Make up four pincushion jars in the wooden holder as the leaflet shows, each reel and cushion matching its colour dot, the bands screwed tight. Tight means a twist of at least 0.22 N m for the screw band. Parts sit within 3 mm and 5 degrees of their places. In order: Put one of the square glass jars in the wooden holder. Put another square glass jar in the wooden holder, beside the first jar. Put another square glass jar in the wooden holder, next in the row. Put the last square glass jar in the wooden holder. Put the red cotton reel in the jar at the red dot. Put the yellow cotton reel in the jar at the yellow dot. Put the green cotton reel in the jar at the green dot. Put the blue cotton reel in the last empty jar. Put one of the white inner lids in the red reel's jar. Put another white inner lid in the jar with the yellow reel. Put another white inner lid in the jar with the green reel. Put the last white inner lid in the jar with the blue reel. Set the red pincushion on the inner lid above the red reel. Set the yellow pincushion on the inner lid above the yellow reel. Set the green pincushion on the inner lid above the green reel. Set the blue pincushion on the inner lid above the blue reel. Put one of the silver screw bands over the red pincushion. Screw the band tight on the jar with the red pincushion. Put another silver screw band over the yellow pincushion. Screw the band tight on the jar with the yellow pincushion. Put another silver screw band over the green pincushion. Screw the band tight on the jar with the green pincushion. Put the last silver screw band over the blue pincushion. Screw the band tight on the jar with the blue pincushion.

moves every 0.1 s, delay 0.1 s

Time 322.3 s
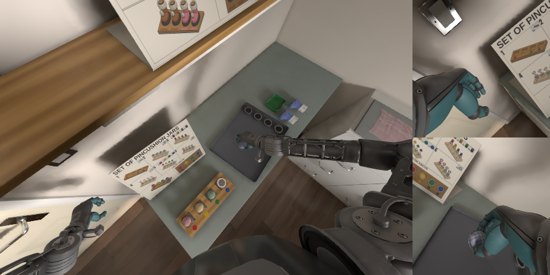C568 R553684307500600500434500575034t515521625i524569626m506570625r490543556e641585264 L392664233500600500558500418029t515475624i524431625m506431626r490460566e378537180 E481569

R472501455500489500500t500512497
R472500455500489500500
R473501453499489500500
R472501453499489500500
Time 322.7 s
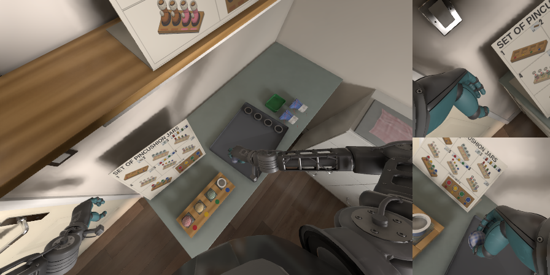C568 R541684287500600501422500563034t515521624i524569626m506570625r490543556e639590265 L392664233500600500558500418029t515475624i524431625m506431626r490460566e378537180 E481569

R472502455500489500500
R474503458500489500500
R478504462499490500500
R484506472499493500500
